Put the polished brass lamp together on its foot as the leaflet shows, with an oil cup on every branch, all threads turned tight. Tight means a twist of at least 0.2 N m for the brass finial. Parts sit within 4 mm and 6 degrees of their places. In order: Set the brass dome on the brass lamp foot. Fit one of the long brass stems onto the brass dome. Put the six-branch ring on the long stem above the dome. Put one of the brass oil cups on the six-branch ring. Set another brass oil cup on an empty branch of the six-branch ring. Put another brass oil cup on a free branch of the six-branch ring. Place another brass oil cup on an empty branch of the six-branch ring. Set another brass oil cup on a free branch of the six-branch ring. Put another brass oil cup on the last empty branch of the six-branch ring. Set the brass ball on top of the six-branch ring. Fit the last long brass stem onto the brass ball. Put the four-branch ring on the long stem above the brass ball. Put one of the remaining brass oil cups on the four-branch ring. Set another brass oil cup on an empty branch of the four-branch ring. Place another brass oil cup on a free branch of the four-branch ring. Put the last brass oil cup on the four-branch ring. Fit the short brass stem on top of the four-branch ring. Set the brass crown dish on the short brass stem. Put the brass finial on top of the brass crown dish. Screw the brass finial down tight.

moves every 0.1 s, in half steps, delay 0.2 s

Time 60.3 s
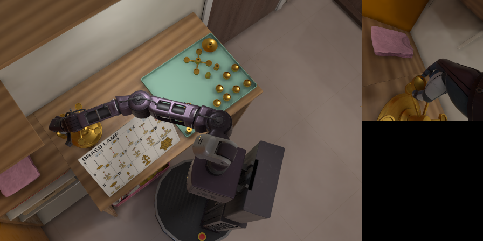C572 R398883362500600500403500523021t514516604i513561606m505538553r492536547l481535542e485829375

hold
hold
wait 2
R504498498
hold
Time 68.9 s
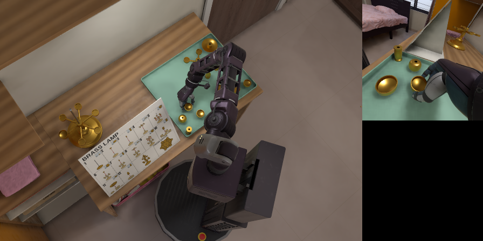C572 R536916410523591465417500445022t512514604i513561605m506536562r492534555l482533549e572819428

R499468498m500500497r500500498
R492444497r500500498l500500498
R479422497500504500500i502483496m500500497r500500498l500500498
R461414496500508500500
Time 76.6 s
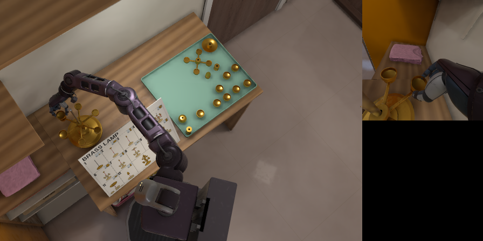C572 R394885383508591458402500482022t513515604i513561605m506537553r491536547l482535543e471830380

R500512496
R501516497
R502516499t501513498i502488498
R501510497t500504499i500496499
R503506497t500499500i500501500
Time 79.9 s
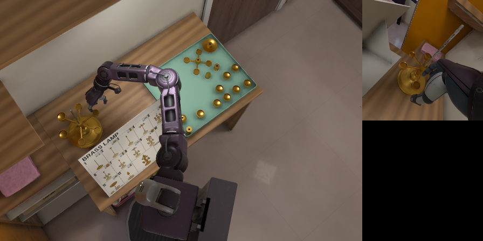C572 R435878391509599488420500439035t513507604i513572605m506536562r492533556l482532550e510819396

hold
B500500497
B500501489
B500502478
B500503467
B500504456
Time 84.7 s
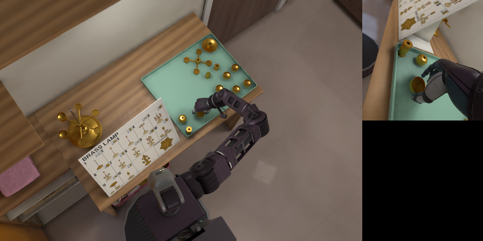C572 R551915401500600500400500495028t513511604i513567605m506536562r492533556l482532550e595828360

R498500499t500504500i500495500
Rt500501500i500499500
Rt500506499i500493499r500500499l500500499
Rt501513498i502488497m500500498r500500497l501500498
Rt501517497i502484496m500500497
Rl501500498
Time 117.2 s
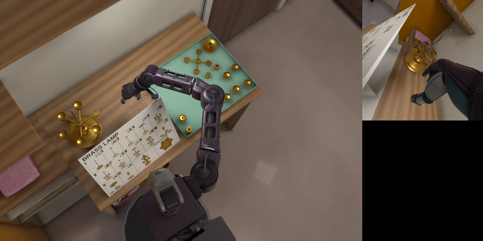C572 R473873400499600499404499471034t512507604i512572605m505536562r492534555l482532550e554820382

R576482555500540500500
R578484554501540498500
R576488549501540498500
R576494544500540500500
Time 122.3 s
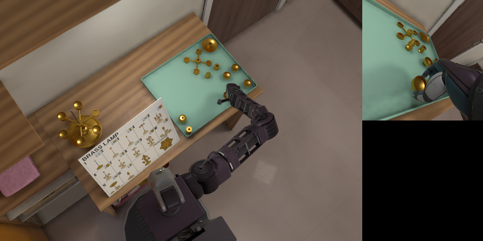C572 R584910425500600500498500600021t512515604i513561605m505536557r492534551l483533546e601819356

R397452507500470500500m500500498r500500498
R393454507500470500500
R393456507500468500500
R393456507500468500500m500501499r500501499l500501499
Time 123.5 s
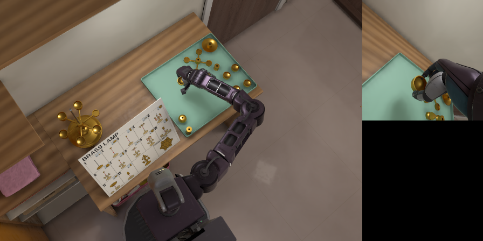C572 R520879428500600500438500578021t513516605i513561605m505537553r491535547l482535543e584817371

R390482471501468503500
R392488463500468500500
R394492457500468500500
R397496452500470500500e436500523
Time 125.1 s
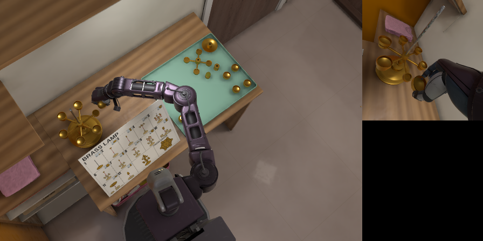C572 R435877392500600500400500500021t513516605i513561605m505537553r491535547l482535543e520824379

R494534495
R499516497
hold
hold
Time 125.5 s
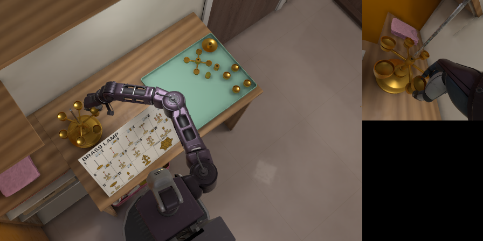C572 R430884389500600500400500495021t513516605i513561605m505537553r491535547l482535543e516828377

hold
R501504498
R500510496
R500514496
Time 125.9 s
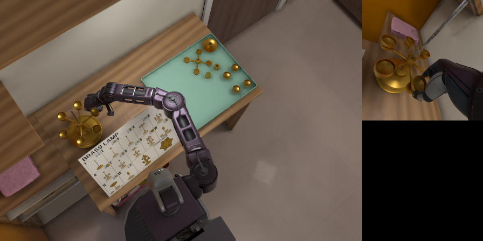C572 R430885389499600500400499495021t513516605i513561605m505537553r491535547l482535543e516828376

R499514497t501513497i502487497
R499510497t500504499i500496499
R499506497t500499500i500501500
Rt500497500i500503500
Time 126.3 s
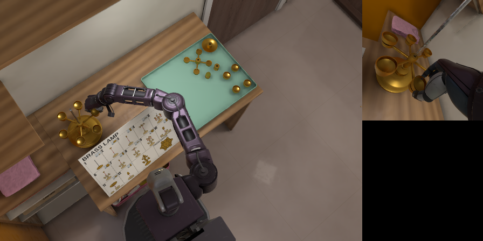C572 R430888389499600500400499495022t513515604i513561605m505537553r491535547l482535543e516830376

Rt500495500i500505500
Rt500492500i500509500m500499504r500500503l500500502
Rt500495500i500507500m500500505r500499503l500499503
Rt500498500i500504500m500500505r500500505l501498505
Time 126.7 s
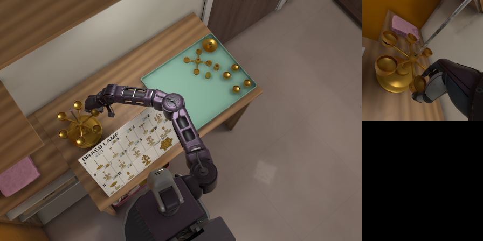C572 R430888389499600500400499495027t513511604i513565605m505537553r491535547l482535543e516830376

Rm500500505r500500503l500499503
R501488498m500500504r500500503l500500503
R504468500m500500503l500500501
R519460507498500499500t500498500i500502500m500500502r500500502l500500501
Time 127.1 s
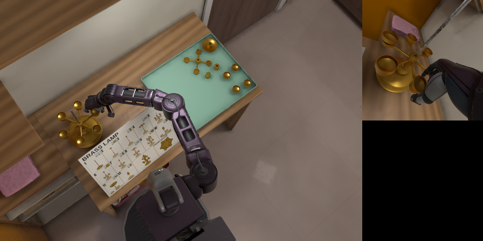C572 R430888389499600500400499495033t513508604i513571605m505537560r491535552l482533547e516830376

R543470518496502498500l500500501
R569482532494504499500r500500501
R588492543491506500500l501500501e576494518
R599496548489506499500r500499501
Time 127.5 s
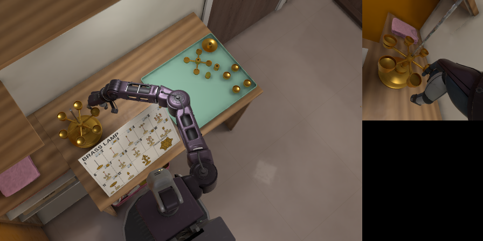C572 R436882392500600498400500496035t513506604i513572605m505537562r491535554l481533549e521827378

R602496550489506499500
R603496548489506499500l500499501
R601498547489506499500
R601498549489506499500
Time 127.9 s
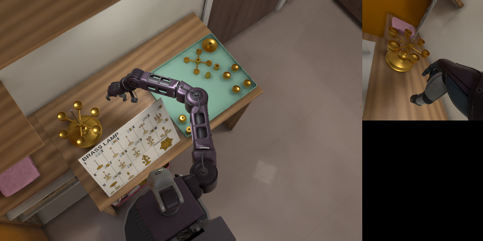C572 R457881403500600491400500501036t513506604i513572605m505537562r491534555l482533550e537827381

R602496550488506501500e554498497
R601496547488506501500e548494496
R604498546489508499500
R605502540489508499500
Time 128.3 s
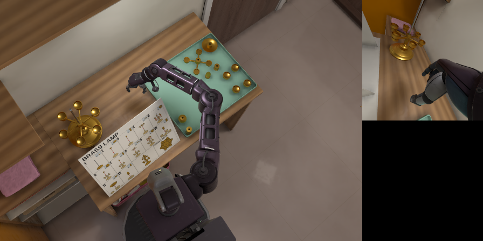C572 R478881414498599483400499505036t513506604i513572605m505537562r491534555l482532550e551828381

R607508530487508500500
R607516508487508500500
R604528485487508500500
R596538461486508502500
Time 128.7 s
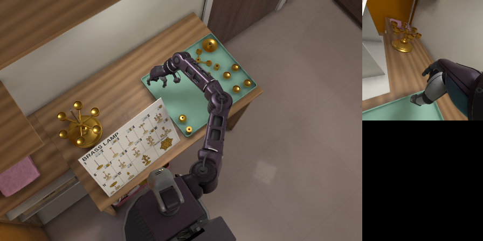C572 R503882422496596473401500512036t513506604i513572605m505537562r491534555l482532550e563829378

R580544438486506502500e580502462
R567550423488506501500
R555552415488506501500
R544556419490506502500
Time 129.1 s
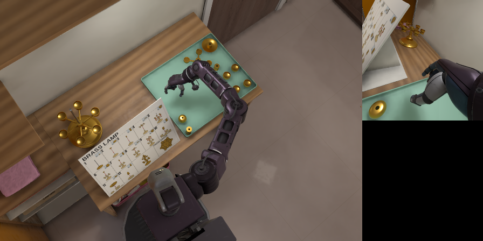C572 R519890413494594465401500516036t513506604i513572605m505537562r491534555l482532550e575830373

R538560427490506502500
R526560448493504501500
R513554473
R502538492
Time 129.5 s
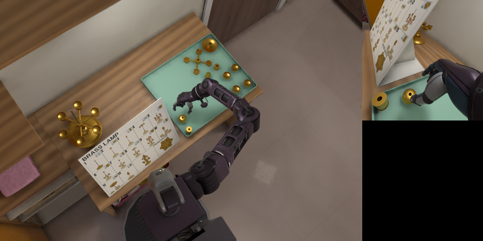C572 R529902397491591459402500521036t513506604i513572605m505537562r491534555l482532550e588830365

hold
R498502499
hold
hold
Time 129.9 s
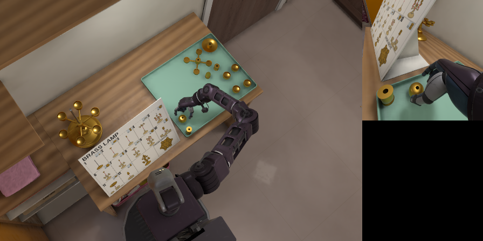C572 R530909395491591459402500521036t513506604i513572605m505537562r491534555l482532550e588834364

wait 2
R499518497
R499536497t500505500i500496500
R499540497
R499532497t500505500i500496500
R499520497t500504500i500495500
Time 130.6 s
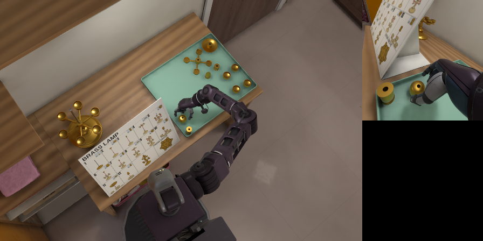C572 R530912395491591459402500521035t513507604i513572605m505537562r491534555l482532550e586836365

Rt500504500i500495500
Rt500504500i500495500
Rt500499500i500495500
Ri500495500
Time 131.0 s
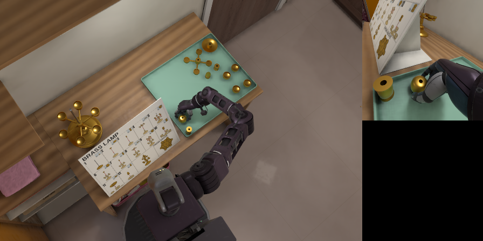C572 R530917395491591459402500521027t513512604i513566605m505537562r491534555l482532550e584839365

Rt500505499i500494499
Rt501516498i502486497m500500498r500500498l501501498
Rt502524495i503478494m500500497
Rt502525494i503477493r500500497
Rt502525494i503476492m500500497l501500498
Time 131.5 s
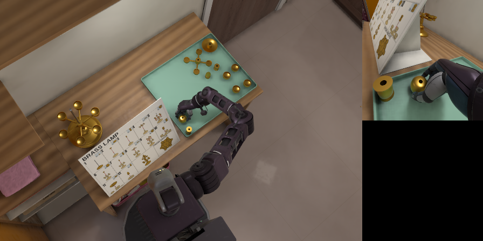C572 R530917395491591459402500521023t513513604i513562605m505537561r491534554l482533549e584839365

Rt501525494r500500498
R498486499m500500497r500500498l500500498
R499464497r500500498l500500498
R493434506500502500500e519458502
R483410517500504500500t504525493m500500498r500500498l500500498
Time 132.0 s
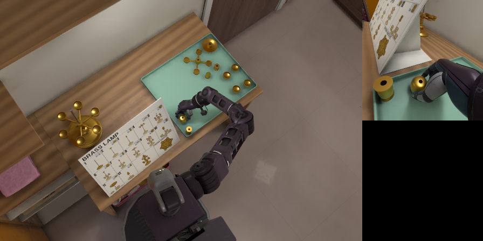C572 R530916395491591459402500521022t512514604i513561605m505537558r492534552l483533547e585839365

R471400529500506500500
R462402540500508500500
R456406548500510500500t504525494m500501498r500501498l500501499
R453408549499510502500
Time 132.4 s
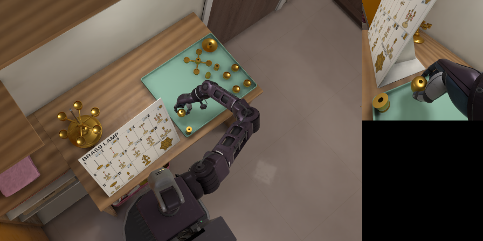C572 R526898399490591459403500524022t512514604i513561605m505537555r492534549l482533544e588829366

R456408548499510502500
R456408548500510500500
R454408547500510500500e462476529
R453406549500510500500r500501499l500501499e458472529
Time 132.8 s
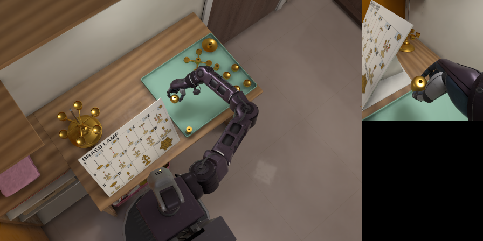C572 R518881408487591460405500531023t513514604i513561605m505538553r492535548l482534544e584826369

R456406548500512500500e456470528
R457408546500510500500e450470527
R453408544502510501500
R449408543503510499500
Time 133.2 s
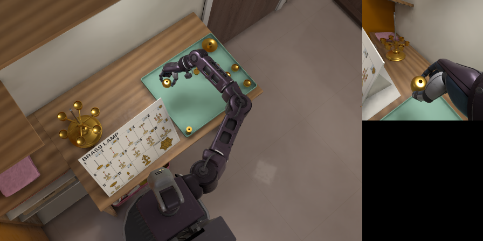C572 R508862419484590460407500538023t513514605i513561605m505538553r492535547l481535543e575820375

R441410532500510500500
R430414518500510500500
R420426496502510501500
R412440472503508499500
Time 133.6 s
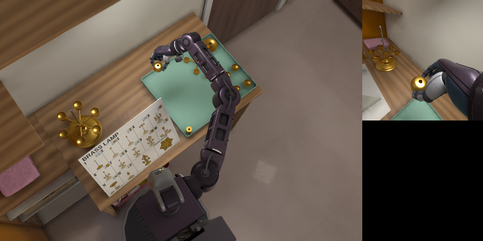C572 R497844428481590462410500544023t513514605i513561605m505538553r492535547l481535543e562813381

R411460450e477480502
R411478434500502500500e484484501
R415490427e487494500
R417496424e479496503
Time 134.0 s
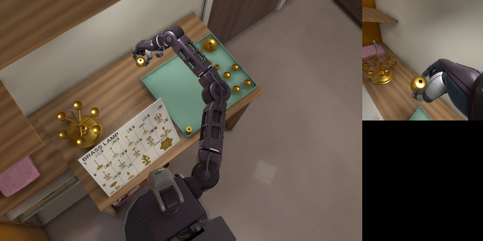C572 R479831424480591463413500549023t513514605i513561605m505538553r492535547l481535543e553808382

R417498422e478494501
R416500419
R418500420
R418498420
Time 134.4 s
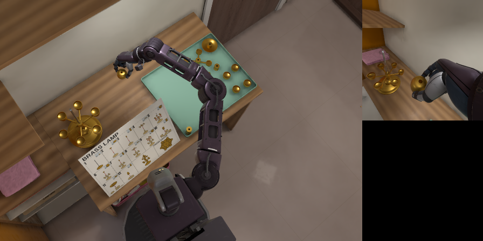C572 R460831406479591463413500550023t513514605i513561605m505538553r492535547l481535543e547806383

R417500422
R414502424e435484496
R410502432500502500500
R405502438
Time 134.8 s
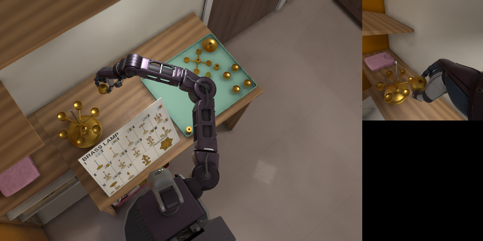C572 R445831392479591463413500549023t513514605i513561605m505538553r492535547l481535543e539804383

R404504451502502501500
R407506463502504501500
R425514476
R455524488
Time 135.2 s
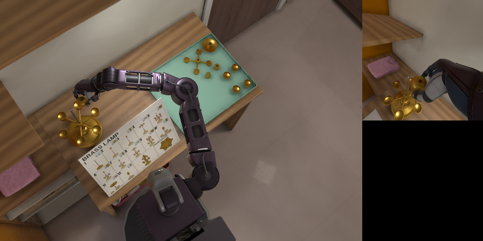C572 R425832379479591463413500550023t513514605i513561605m505538553r492535547l481535543e522802380

R482522496
R496510498
R501500498
hold
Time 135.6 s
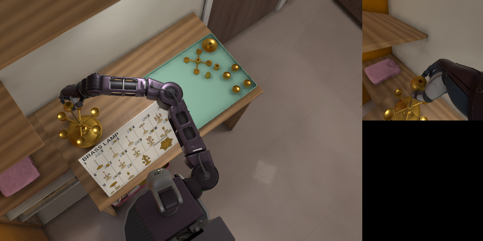C572 R414837376479591464414500551023t513514605i513561605m505538553r492535547l481535543e511804376

hold
R499504497
R500512496e500498500
R500516496
